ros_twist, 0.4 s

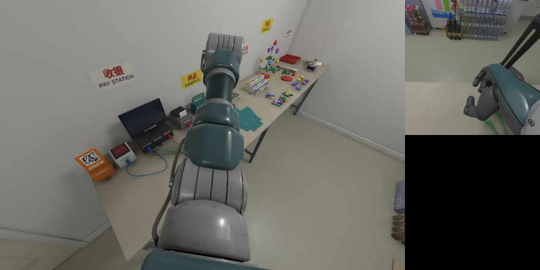R -45 -620 935, -30 -40 -87, -52 83 -20, 14, tips 17 26 106, 17 66 107, 6 44 74, -10 40 66, -21 40 59. Base. Head -83 48. Camera 59 -85 1544, 8 -67 -74, -99 -12 0

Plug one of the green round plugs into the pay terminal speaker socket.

twist: {linear: {x: 0.188, y: -0.039, z: -0.108}, angular: {x: 0.41, y: 0.19, z: -0.42}}
gripper: {position: 0.012}
thumb: {thumb_x: 0.000, thumb_y: 0.004, thumb_z: -0.001}
index: {index_x: 0.001, index_y: -0.001, index_z: 0.000}
middle: {middle_x: 0.000, middle_y: 0.000, middle_z: 0.000}
ring: {ring_x: 0.000, ring_y: -0.003, ring_z: 0.002}
little: {little_x: 0.000, little_y: -0.001, little_z: 0.000}
cmd_vel: {linear: {x: 0.000, y: 0.000}, angular: {z: 0.000}}
head: {pan: 0.00, tilt: 0.00}
